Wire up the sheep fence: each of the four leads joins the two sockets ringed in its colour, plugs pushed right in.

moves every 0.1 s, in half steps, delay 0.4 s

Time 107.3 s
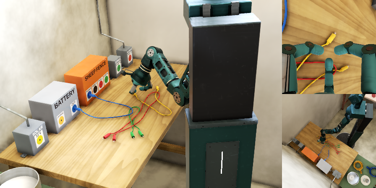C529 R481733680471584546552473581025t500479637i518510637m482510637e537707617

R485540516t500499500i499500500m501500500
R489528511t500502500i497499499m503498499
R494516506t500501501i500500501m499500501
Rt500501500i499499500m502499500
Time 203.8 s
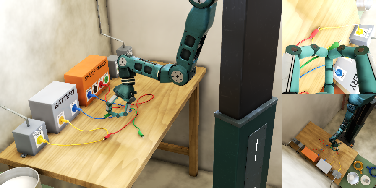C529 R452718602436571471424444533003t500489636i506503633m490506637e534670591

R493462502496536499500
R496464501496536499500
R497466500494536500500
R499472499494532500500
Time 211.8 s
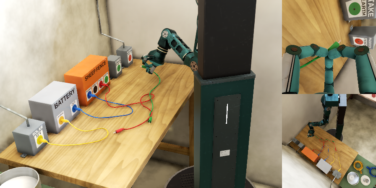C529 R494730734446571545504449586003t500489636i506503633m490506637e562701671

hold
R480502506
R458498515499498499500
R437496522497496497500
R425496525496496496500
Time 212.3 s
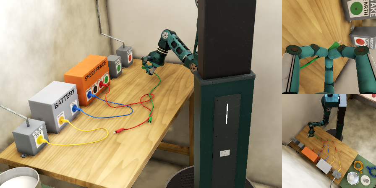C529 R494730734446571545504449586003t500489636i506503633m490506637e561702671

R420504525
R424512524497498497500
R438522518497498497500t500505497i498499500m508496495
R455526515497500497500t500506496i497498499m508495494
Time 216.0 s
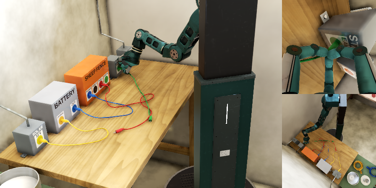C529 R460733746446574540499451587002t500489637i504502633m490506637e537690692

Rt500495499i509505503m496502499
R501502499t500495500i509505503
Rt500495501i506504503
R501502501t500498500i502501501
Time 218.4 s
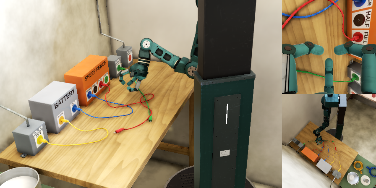C529 R467730677436576507458457580026t500479636i518511636m481511636e555701665

R503504388494472494500
R503504388494472494500
R501504390494472494500
R501502390496470493500
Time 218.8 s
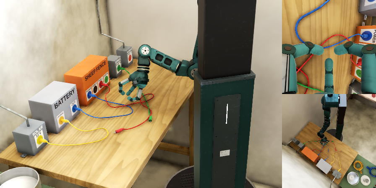C529 R467731653438578493443461572026t500479636i518511636m481511636e555701662

R504502392496470493500
R504502407496476493500
R505502429496482496500
R502500460497490497500
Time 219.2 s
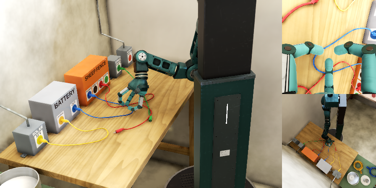C529 R468732632443580481430465562026t500479636i518511636m481511636e551701659

R501502487
R500502500
hold
R497506500500498500500t500502500i499499500m502499500
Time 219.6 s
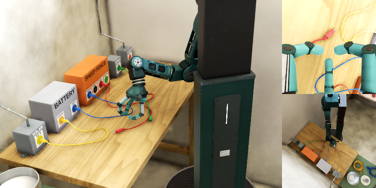C529 R469732612451582469418470549026t500479636i518511636m481511636e544699654

R487524493501498496500t500502499i497498498m503498498
R477542486503498494500t500502500i498499500m502499500
R474550483501498496500i499499500m501500500
R474548483t500502499i497498498m503498498
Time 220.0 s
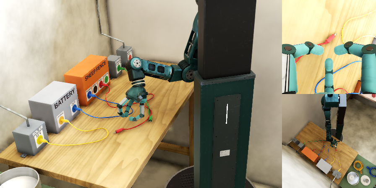C529 R469732610452582468417471548026t500479636i518511636m481511636e544698653

R481540488t500499500i499500500m500500501
R489528492t500502499i497498499m503498499
R496516496t500501501i500500501m500500501
Rt500501500i499499500m501499499
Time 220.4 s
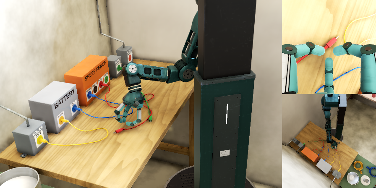C529 R466739608455584468416473547021t500481636i516509636m483510636e539697652

Rt500503499i496498498m504498498
Rt500505497i493496496m507496496
hold
R500502500t500503499i496498498m504498498
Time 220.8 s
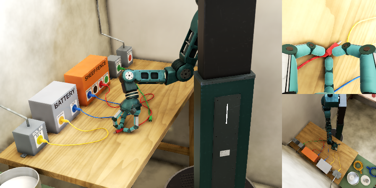C529 R463744606455584468416473547017t500482635i514508635m486508635e537696651

Rt500502500i499499501m503499500
Rt500503499m504498499
Rm502498499
Rm503498498
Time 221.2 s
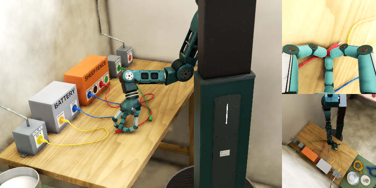C529 R463745606455584468416473547008t500486634i509505632m489506633e537696651

Rt500504497i499499500m504497497
R499492501m505497497
R500478508499500501500
R493460535496502504500t500503499m503498499
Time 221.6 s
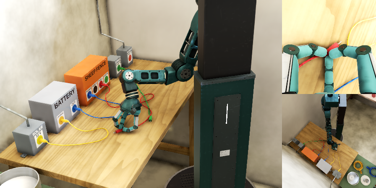C529 R463744606455584468416473547007t500486635i508505633m490506634e537696651

R490450565494508506500t500504499
R488458589493512510500m503498499
R490474602493514513500t500505498i498499500m504497498
R493482605493514513500t500505497i497498499m506497496
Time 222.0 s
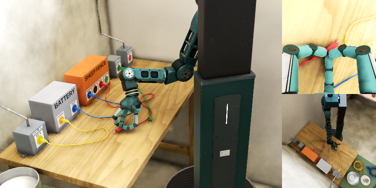C529 R463741607455583468416473547005t500486635i507504632m491505634e537696651

R496484605494514511500t500505497i496498499m507496496
R500488606494516511500i498499500m506496496
R501490607496518513500t500505497i498499499m507496495
R507494607496520513500i498499500m507496496
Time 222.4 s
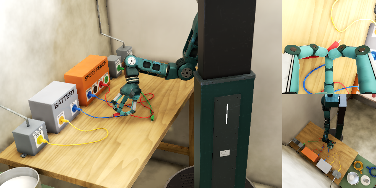C529 R460733627446578468423469555004t500488636i506504632m490506635e541698658

R507494607496520513500t500504498i499500501m506497497
R508496606497522511500
R511496606500522511500i499499500
R514496606500522511500t500505497i498499499m507496495
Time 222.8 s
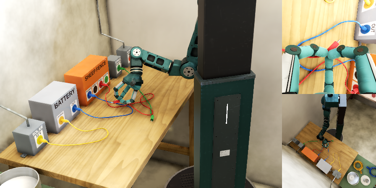C529 R460730649436571471433465565003t500488636i505503632m490506636e547700664

R515496604500522511500
R518494604502522510500
R520492603503522508500
R523488603504522507500
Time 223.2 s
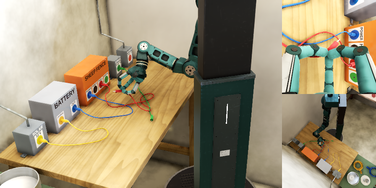C529 R462728675425564482448461576002t500489637i505503633m490506637e553701669

R525488603504522507500
R527488601506522506500
R530488601507522504500t500506496i497498498m508496494
R530488601507522501500t500505497i498499499m507496495
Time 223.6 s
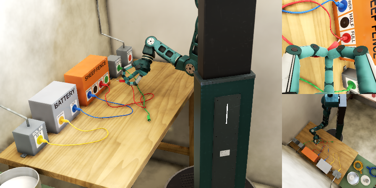C529 R466726695420559493462458582002t500489637i505503633m490506637e554701672

R530492601506522500500
R527496601506522497500
R527500601504522493500
R523506603504522490500
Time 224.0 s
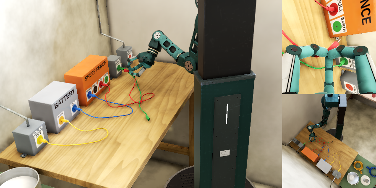C529 R472723717418556508476453585002t500489637i505503633m490506637e555700677

R518512604503522489500
R514520603501522487500
R511528603500522483500t500506496i497498498m508495494
R507536602500520480500i496498498m509495494
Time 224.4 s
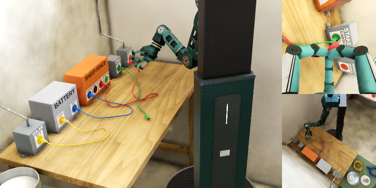C529 R477721739422558522488451587002t500489637i505503633m490506637e554697685

R504540596500520477500
R502538581500518477500t500507495m509495493
R502530561500514480500i496498497
R502518533
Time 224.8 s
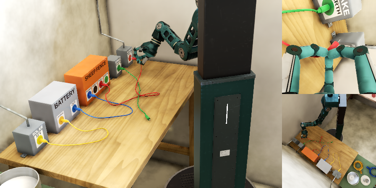C529 R481727764434567535497452588002t500489637i505503633m490506637e548689701

R502508510500502494500
Rt500506496i497498498m508495494
Rt500505497i498499499m507496495
R499502499t500506496i497498498m508495494
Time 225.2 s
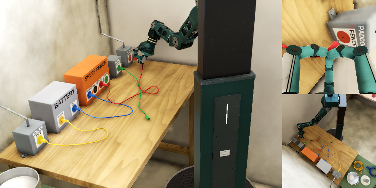C529 R481733777447574540499452588002t500489637i505503634m490506637e543682710

R494500500499504504500m509495494
R490500502499506507500
R489500503i496498497
R490502504t500507495m509495493
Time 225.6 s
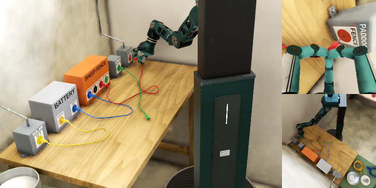C529 R482734777448575540499452588002t500489637i505503634m490506637e542680711

R490500504
R490500504
R490500504501500501500
R492502506501498504500
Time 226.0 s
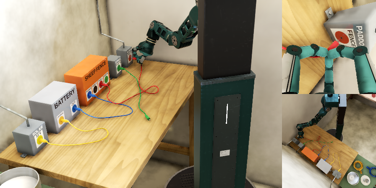C529 R479733778446574541503453588002t500489637i505503634m490506637e542680711

R490500504
R487498507i495497497m510494492
R485500507501500501500t500508494i494497496m511494491
R483498509t500509494i493496495m512493490
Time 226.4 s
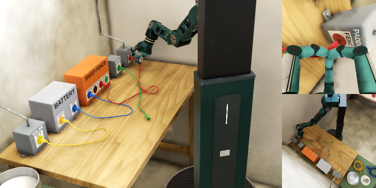C529 R478733778446573541503453588001t500489637i505503634m490506637e541679712

R483500506
R480498509
R479498510
R476498513
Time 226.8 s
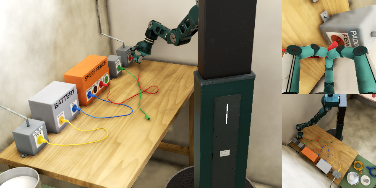C529 R477733779445573541503452588001t500489637i504503634m490506637e540678713

R473498513
R469496515
R470496513
hold
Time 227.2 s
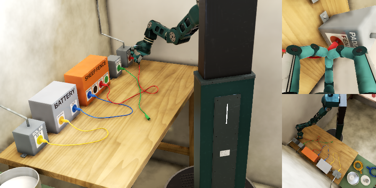C529 R476733779445573541503453588001t500489637i504502633m490506637e539676714

hold
R487498504501500501500i495497496m512493491
R500502500t500506496i498499498m509495493
R501502499500500500500t500499498i505503501m501499497
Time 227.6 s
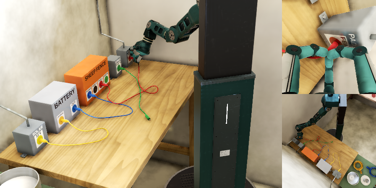C529 R475733780446574541503453588002t500489636i504502633m490506637e538675715

Rt500496500i509505503m497502499
Rt500495500i510506503m496502499
Rt500496501i508505504m496502500
R501502501i503502502
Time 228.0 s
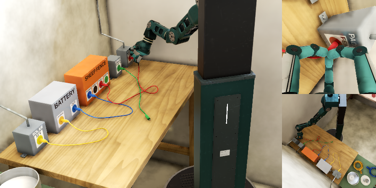C529 R475733780445573541503453588002t500489636i504502633m490506637e539676714

R501502501t500498500i502501500m498501500
R507496498t500495500i504502500m496503500
R517484491
R535464476501502499500
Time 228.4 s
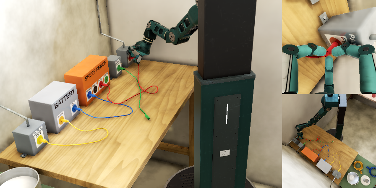C529 R475733779445573541503453588015t500484636i514508636m486508636e539676714

R552450461
R538464470501500499500
R508488489499496501500
R493504502
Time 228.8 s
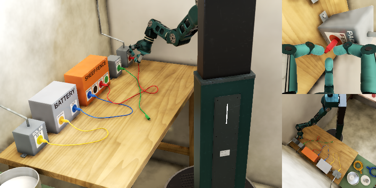C529 R478730778446573541503453588024t500479636i517510637m482510636e540678713

hold
R499504501
hold
hold
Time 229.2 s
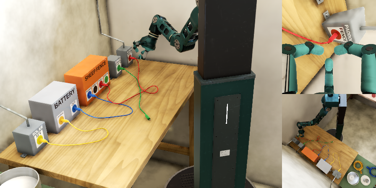C529 R483724773445573541502453588025t500479636i518510637m482511636e545684707

hold
R499500501
R499492501e499488501
R500478500e499474501
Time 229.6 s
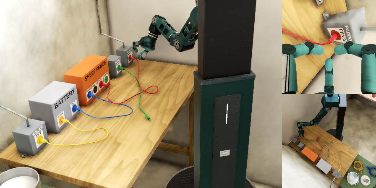C529 R483724774445573540502453588025t500479636i518510637m482511636e545684708

R500464500e499460501
R501454499e499454501
R500446500e497452503
R500450500e499454501
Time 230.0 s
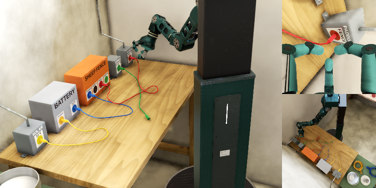C529 R483722774445573540502453588025t500479636i518510637m482511636e544681708

R500454500e499454501
R500456500e499454501
R500458500e499454501
R500458500e499454501
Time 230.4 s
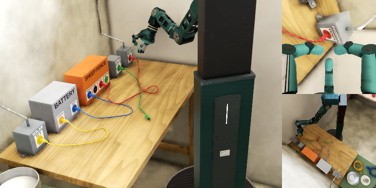C529 R483712774445573540502453588025t500479636i518510637m482511636e544674708

R500460500e499454501
R500458500e499454501
R500458500e499454501
R500462500e499454501
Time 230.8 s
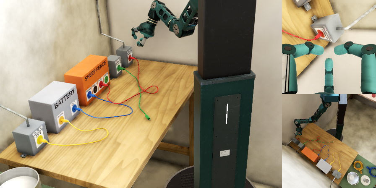C529 R483702774445573540502453588025t500479636i518510637m482511636e544664708

R500474500e500460500
hold
hold
hold
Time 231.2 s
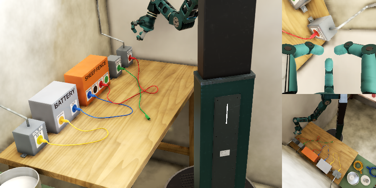C529 R483692774445573540502453588025t500479636i518510637m482511636e544652708

hold
hold
R498512484500490500500
R495526468501480499500
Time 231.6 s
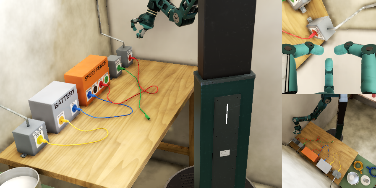C529 R483691774445573540502453588025t500479636i518510637m482511636e545650708

R494538449500470497500
R491544438499464499500
R489546434500460500500
R493546432500460500500
R493542432500460500500
